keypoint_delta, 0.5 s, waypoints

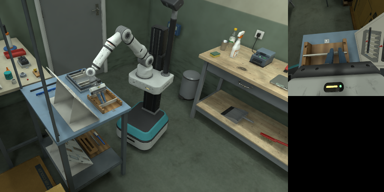R -221 1012 1238, 44 75 -50, -76 0 -65, 15. Base. Camera 1071, 4 60 80, 100 -7 0

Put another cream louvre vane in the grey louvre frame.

R496438544461496458479494485
